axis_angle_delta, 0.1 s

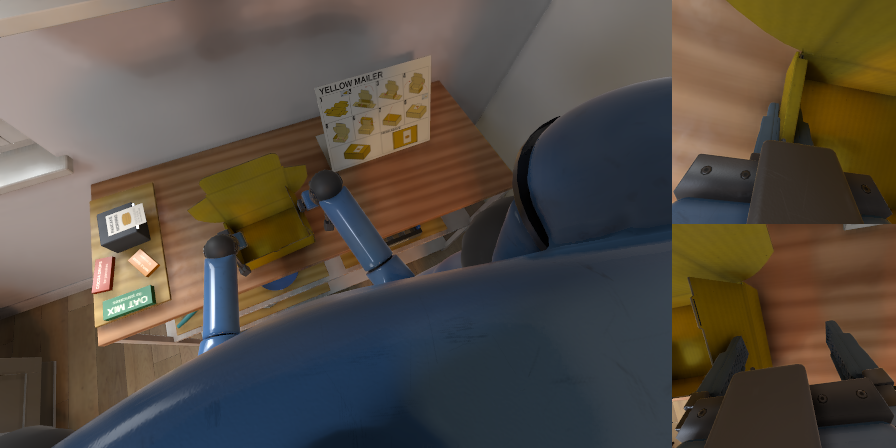R 493 -153 131, 37 0 -93, 0 -100 0, 94. L 522 139 24, 46 0 -89, 1 -100 0, 14. Base. Camera 84 -26 892, 37 -18 -91, -43 -90 0

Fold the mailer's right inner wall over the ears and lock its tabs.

right position: 1.1 3.3 -0.8; rotation: 0.15 -0.99 0.00 1.8; gripper: 9.4
left position: 0.0 0.0 -0.1; rotation: -0.02 -1.00 0.04 0.6; gripper: 1.1
base: 0.0 0.0 0.0
